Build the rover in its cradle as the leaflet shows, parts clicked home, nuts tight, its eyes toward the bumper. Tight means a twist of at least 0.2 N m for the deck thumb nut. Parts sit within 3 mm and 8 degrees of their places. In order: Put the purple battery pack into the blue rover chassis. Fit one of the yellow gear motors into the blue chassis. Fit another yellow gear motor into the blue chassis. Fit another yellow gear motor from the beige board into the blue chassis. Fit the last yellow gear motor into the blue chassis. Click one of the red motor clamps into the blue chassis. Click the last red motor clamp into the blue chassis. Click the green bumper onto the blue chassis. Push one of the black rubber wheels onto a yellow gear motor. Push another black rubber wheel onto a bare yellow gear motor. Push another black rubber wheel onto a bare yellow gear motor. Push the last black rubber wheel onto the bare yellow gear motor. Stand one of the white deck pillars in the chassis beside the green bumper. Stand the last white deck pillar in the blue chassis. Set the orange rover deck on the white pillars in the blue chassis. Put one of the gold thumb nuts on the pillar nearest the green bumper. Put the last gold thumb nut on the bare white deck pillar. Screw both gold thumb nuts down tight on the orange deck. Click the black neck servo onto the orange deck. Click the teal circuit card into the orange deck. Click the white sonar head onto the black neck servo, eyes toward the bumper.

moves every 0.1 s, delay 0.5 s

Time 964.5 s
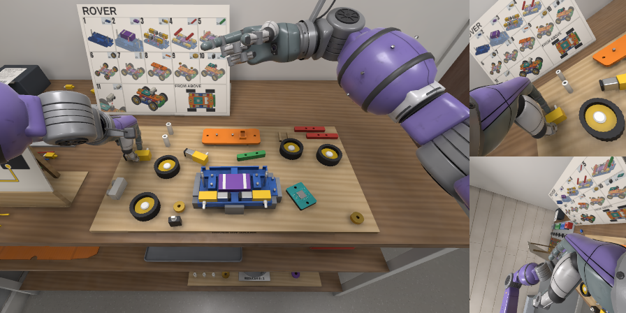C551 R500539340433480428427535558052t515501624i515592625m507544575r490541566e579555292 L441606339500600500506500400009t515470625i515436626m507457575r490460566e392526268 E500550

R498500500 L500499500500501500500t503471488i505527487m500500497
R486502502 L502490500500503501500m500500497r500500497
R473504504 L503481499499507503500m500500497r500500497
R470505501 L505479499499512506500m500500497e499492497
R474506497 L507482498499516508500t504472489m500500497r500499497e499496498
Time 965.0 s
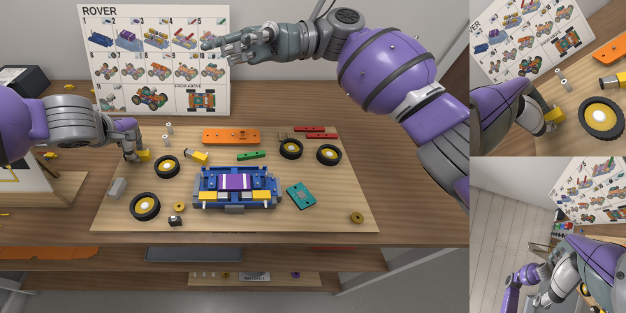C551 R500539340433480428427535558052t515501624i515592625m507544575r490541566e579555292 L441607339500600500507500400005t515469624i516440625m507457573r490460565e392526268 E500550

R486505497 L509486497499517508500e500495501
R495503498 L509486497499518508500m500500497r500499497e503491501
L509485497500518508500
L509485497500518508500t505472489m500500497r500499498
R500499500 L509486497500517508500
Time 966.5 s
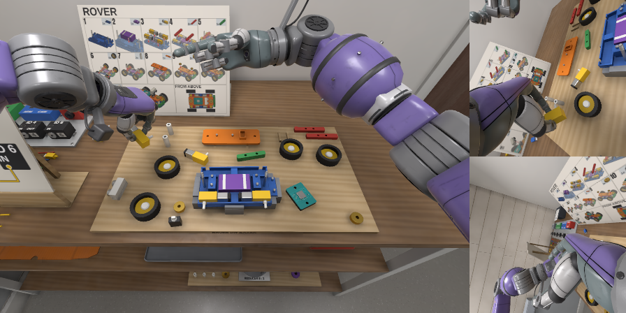C550 R487542340433480428427535558052t515501624i515592625m507544575r490541566e572556294 L450585336468593517437492423005t515468624i517440625m507455563r490457556e392516267 E500550

L505486496506517508500e496502494
L504487496506516508500e495501493
L505486497506517508500
L505486497506517508500
L505485497506517508500
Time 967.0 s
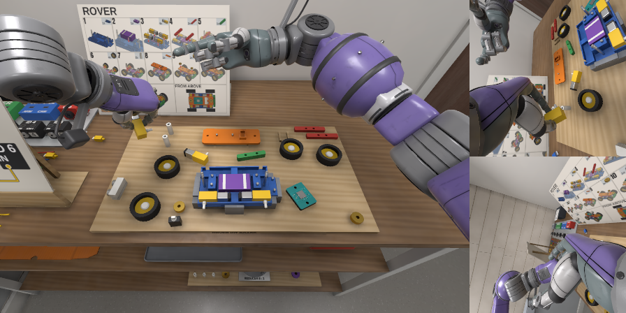C551 R487542340433480428427535558052t515501624i515592625m507544575r490541566e572556294 L453576335462585538417488445005t516468624i517440625m507455563r490457556e390514263 E500550

L504485496506517508500e496502493
L504487497506516508500e496503494
L502492498504510505500t502472488
hold
R500500500
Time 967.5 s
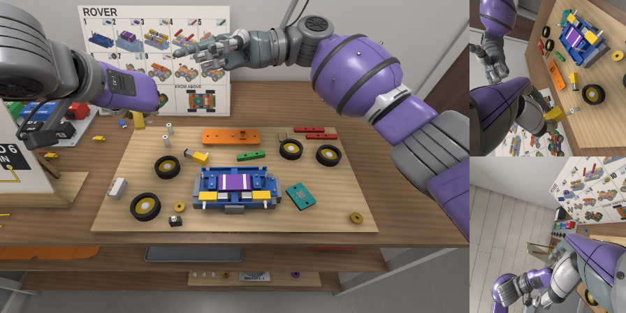C551 R487543340433480428427535558052t515501624i515592625m507544575r490541566e572556294 L456569334466574558407480471005t518468624i517440625m507455563r490457556e388514260 E500550

hold
L500500500500501501500
L501495499502507504500
L503489498505513506500
L504485497506516508500e496502494
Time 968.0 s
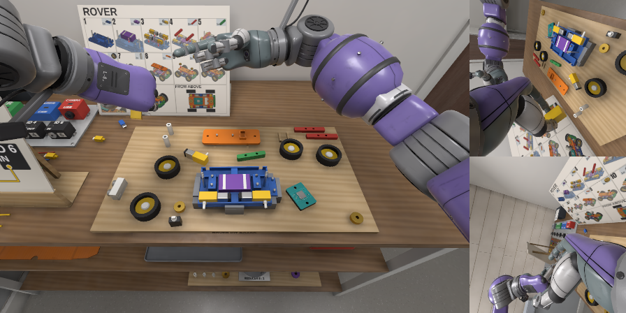C551 R487542340433480428427535558052t515501624i515592625m507544575r490541566e572556294 L457564333471566569405473486005t517468624i517440625m507455563r490457556e387515258 E500550

L504485496506517508500e497504495
L504486497506517508500
L503486498506517508500
L503485498506517508500
L503485498507517508500
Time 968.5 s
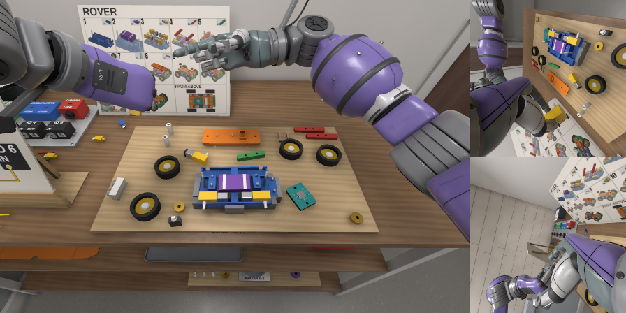C550 R487542340433480428427535558052t515501624i515592625m507544575r490541566e572556294 L458560333477560576406466499005t517467624i517440625m507455563r490457556e387514257 E500550

L504486498506516508500
L504486498506517509500e499501499
L503485498506517509500e499502499
L502486498506517508500
L503485498506517508500
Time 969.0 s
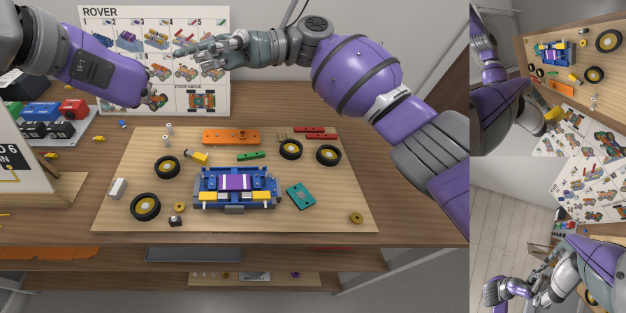C550 R487543340433480428427535558052t515501624i515592625m507544575r490541566e572556294 L461552332495549587416451522005t517467624i517440625m507455563r490457556e385515254 E500550

L504485499507517508500
L503485499507517508500
L503485499506517508500
L503487499506517509500
L505489498507517508500
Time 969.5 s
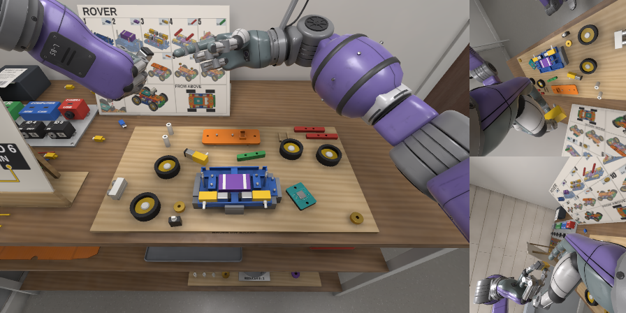C551 R487542340433480428427535558052t515501624i515592625m507544575r490541566e572556294 L463544331515540590434436539005t517467624i517440625m507455563r490457556e385515253 E500550

L506493498508516507500
L507497498509517506500e500499500
L508502497510517506500
L509506497510516505500t501473489
L510509497510516504500
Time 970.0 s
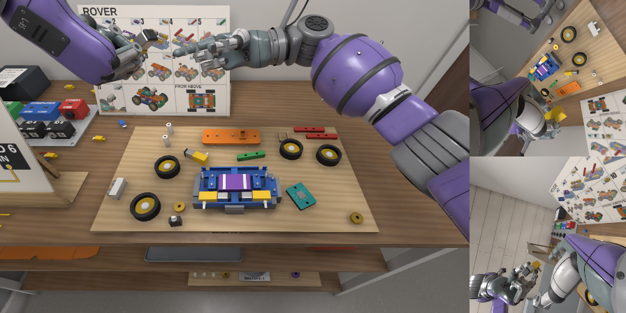C551 R487542340433480428427535558052t515501624i515592625m507544575r490541566e572556294 L466537330538533587458423548005t517467624i517440625m507455563r490457556e386514254 E500550

L511509498509515503500
L513508505507510502500
L515506511504505501500
L511504509501502501500
hold
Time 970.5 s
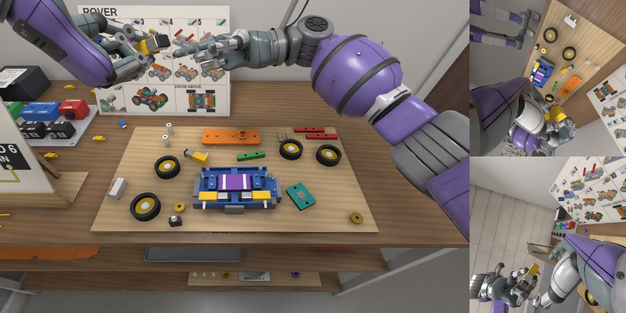C550 R487543340433480428427535558052t515501624i515592625m507544575r490541566e572556294 L471538328559523577480412542005t517467624i517440625m507455563r490457556e385515255 E500550

hold
L499500500
R501499500
R504496498505498497500
R507493494511497495500
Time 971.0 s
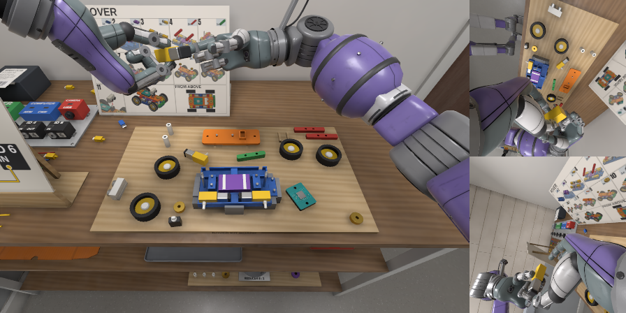C551 R487543340433480428427535558052t515501624i515592625m507544575r490541566e572556294 L477540331567520572487409538005t516467624i517440625m507455563r490457556e388515259 E500550

R508494493515496493500
R508500493516495493500
R507506495517495492500
R505511496518495492500 L500499501
R504514496518495492500 L499495506496496499500
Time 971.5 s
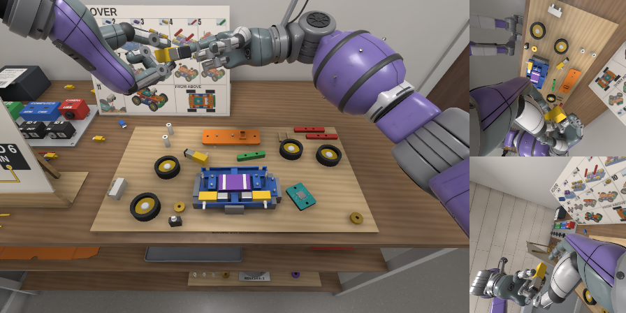C551 R488541339434485426427534559052t515501624i515592625m507544575r490541566e572555294 L477540331566520572486409538005t516467624i517440625m507455563r490457556e388516259 E500550

R504515496517495492500e504491501 L499491511492491497500
R504516496517494492500e505491500 L499491515489488496500
R504515496517495492500 L499495515488487496500e510489511
R503516495518495492500 L499503514487486497500e509490510
R504516495517495492500 L500510510487485497500e509492510
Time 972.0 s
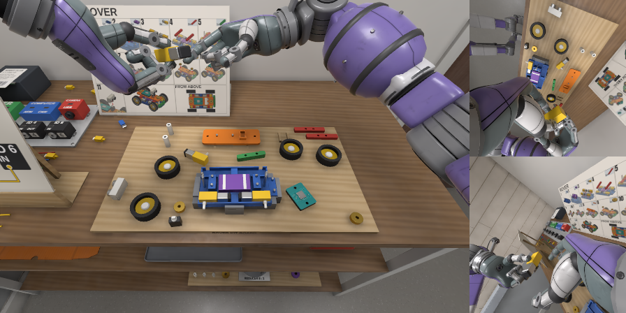C550 R492546336442520421425525562052t515501624i515592625m507544575r490541566e575549296 L477540332565521573485409540005t516467624i517440625m507455563r490457556e388515260 E500550

R504516495517495493500 L500516508487485496500
R503516496517495493500 L500519508488486496500
R503516495517495492500 L500522508488486496500
R503515495517495492500 L500521508487486496500
R503516494517495492500 L500521507487486496500
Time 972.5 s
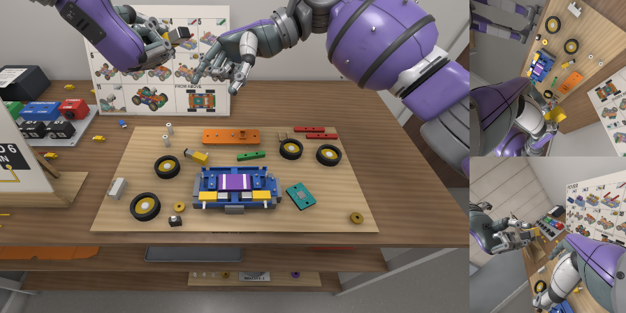C551 R495556333454551428422516561052t515501624i515592625m507544575r490541566e578546295 L476540339548535580468421553005t516467624i517440625m507455563r490457556e393510266 E500550

R503517494517495493500 L500521507487487496500
R503517494517495493500 L500521508488486496500e509499510
R503517494517495492500 L500521508488486497500
R504517494517495492500 L500521508487486497500
R504517493517495492500 L500522508487486496500
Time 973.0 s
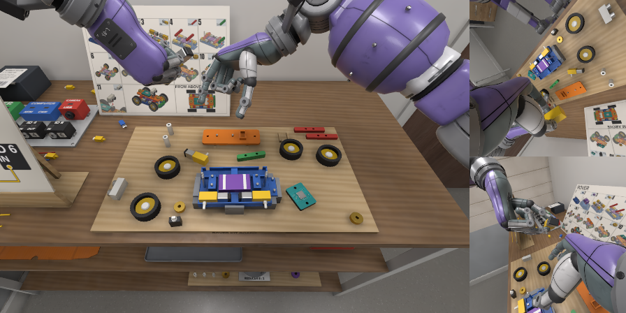C551 R497564332467575442419509558052t515501624i515592625m507544575r490541566e581545294 L475550343532549581450436559005t516467624i517440625m507455563r490457556e396511270 E500550

R504517493517495492500 L500521509488486496500
R504517492518495492500e511497495 L499522509487486496500
R505517492517495493500 L500521509487486496500
R505516493516495493500 L500521509488486496500e511504511
R504518494512496494500 L500521509488486496500
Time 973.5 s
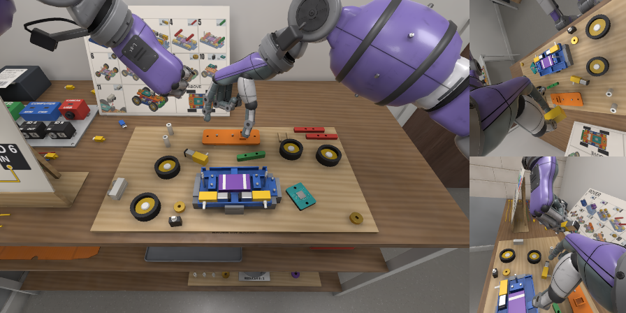C551 R500575329484594469415503552052t515501624i515592625m507544575r490541566e587546291 L474563347515567573430455556005t516467624i517440625m507455563r490457556e401513276 E500550

R502518496508498496500 L499521509488486496500t503473489
R502513498504499498500 L499522509487486496500
L499522509488486496500
L499522510488486496500
L499522510487486496500
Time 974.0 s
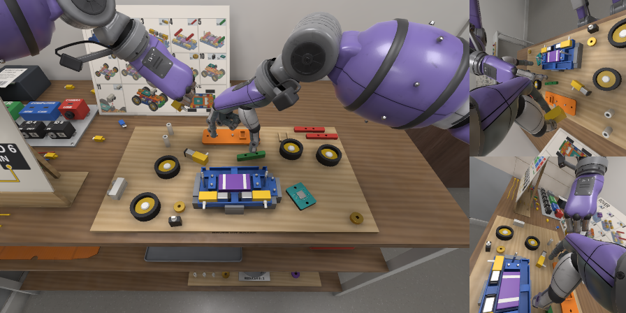C550 R502584327499600497411500545052t515501624i515592625m507544575r490541566e592546289 L474575351504582558415473544005t516467624i517440625m507455563r490457556e406516282 E500550

L499521511487486496500
L498521511488486497500e515512511
L498521512488486497500e517512511
L498521512488486496500e518516512
L498520513488486496500e519517510
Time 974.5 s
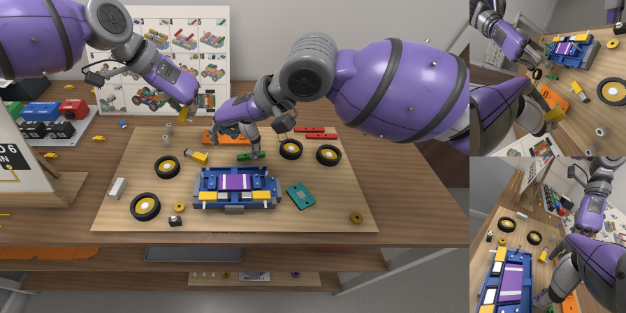C550 R503587326500600500410500544052t515501624i515592625m507544575r490541566e593547288 L473586355498592539405487527005t517467624i517440625m507455563r490457556e411521286 E500550

L498521512488487497500
L499521509491490497500
L499521506495493498500
L499512503498497499500
hold
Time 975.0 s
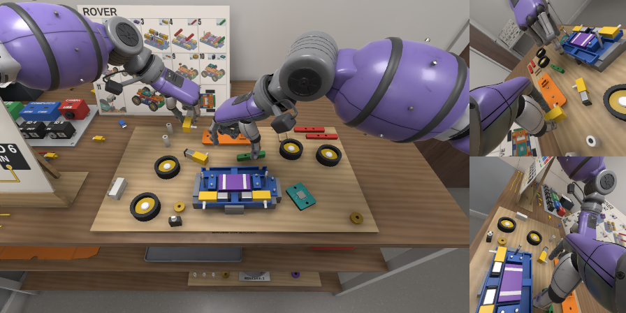C551 R503587326500600500410500544052t515501624i515592625m507544575r490541566e593547288 L472598361498599514400498502005t517467624i517440625m507455563r490457556e421531293 E500550

L500500500
hold
L500498500500499501500
L502489499500496501500
L504479497500493500500
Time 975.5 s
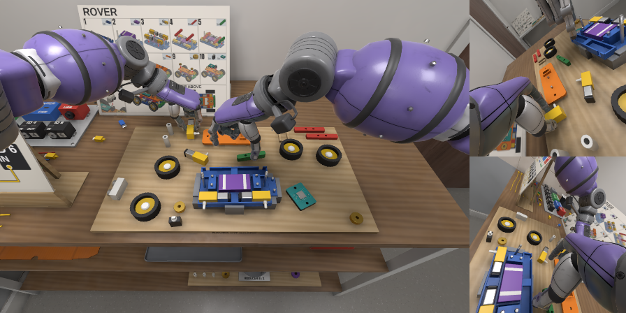C551 R503587326500600500410500544052t515501624i515592625m507544575r490541566e593547288 L472606363501600504400501491005t517467624i517440625m507455563r490457556e427538295 E500550

L506476493500487500500e480473492
L508479490500483500500
L506483487500481499500
L502486487500480499500
L495490486500479499500
L490493486500480499500e481481485
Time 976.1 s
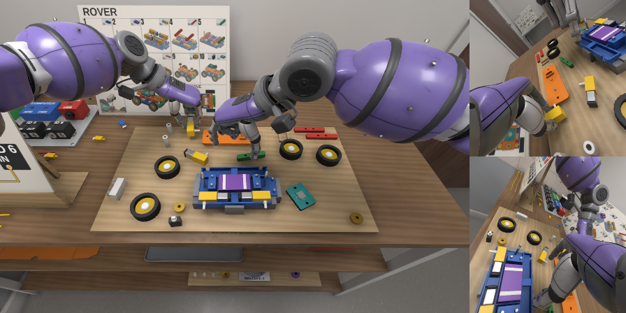C551 R503587326500600500410500544052t515501624i515592625m507544575r490541566e593547288 L473600362500600504401500484005t517467624i517440625m507455563r490457556e422531294 E500550

L484495485500480500500e480484483
L481497485499480500500e481487483
L481497485500480500500e483486483
L481499485500480500500e483491483
L481500486500480500500e482498483
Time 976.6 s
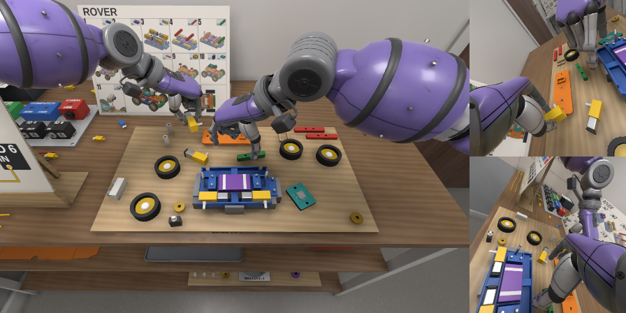C551 R503587326500600500410500544052t515501624i515592625m507544575r490541566e593547288 L474593357499600504411501454005t517467624i517440625m507455563r490457556e414519288 E500550

L480502488499479500500e480508483
L480504490500479500500e479519484
L480507492500480500500
L479510493500480500500
L480512494500480500500
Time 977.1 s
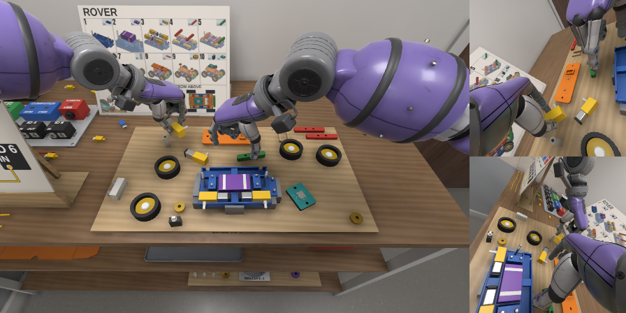C550 R503587326500600500410500544052t515501624i515592625m507544575r490541566e593547288 L464592348498600504436501423005t517467624i517440625m507455563r490457556e402512278 E500550

L479513494500479500500
L479513495500480500500
L480513495500480500500
L481513494500481500500
L485515495500485500500
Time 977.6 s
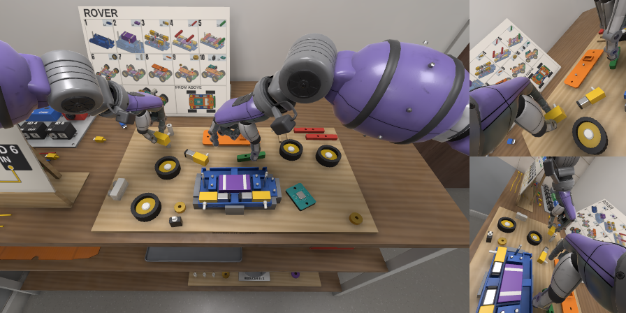C550 R503588326500600500410500544052t515501624i515592625m507544575r490541566e593547288 L455595343497600502464501407005t517467624i517440625m507455563r490457556e395519272 E500550

L490516497500491500500
L495511499500495501500
Le502499503
hold
hold
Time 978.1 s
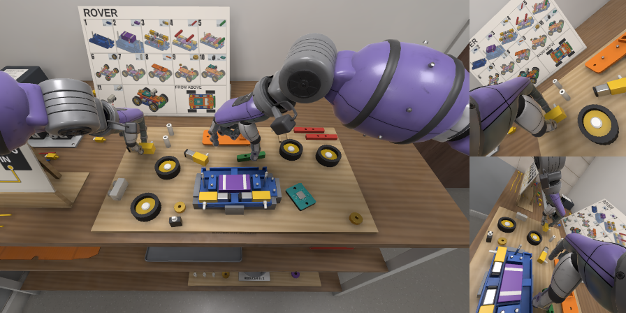C551 R503588326500600500410500544052t515501624i515592625m507544575r490541566e593547288 L443603340497600501502501400005t517467624i517440625m507455563r490457556e392526269 E500550

L500500500
L500502500
L501503500
L501504500499500500500t504473489
L500503500
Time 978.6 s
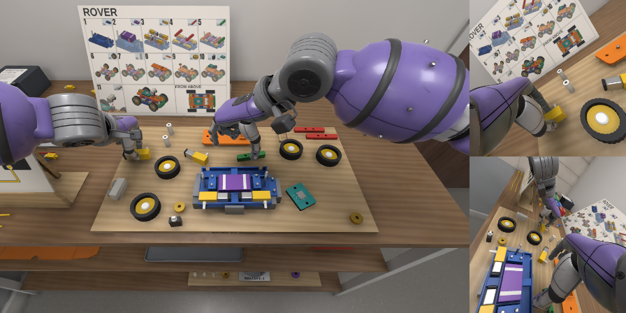C551 R503587326500600500410500544052t515501624i515592625m507544575r490541566e593547288 L441606339496600501509501400005t517467624i517440625m507455563r490457556e392526269 E500550

L500502500
hold
hold
R500494502495501503500 Lt502479492i502521491
R500488505489503505500 Lt501493498i501507498
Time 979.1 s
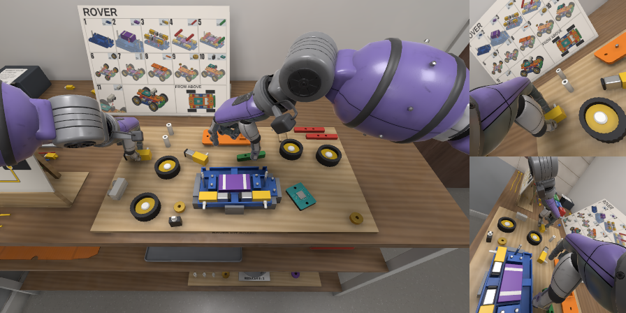C551 R503587326500600500410500544052t515501624i515592625m507544575r490541566e593547288 L441607339496600500509501400005t517467624i517440625m507455563r490457556e393527270 E500550

R500484507485505507500 Lt500501500i501500500
R499482508484505507500 Lt500501500i501499500
R500482508483505507500 L500499500t500501500i501498500
R500482507483505507500 Lt500502500i501498500
R500482507483505508500 L500498500t499505500i500495500m500500502r500501502
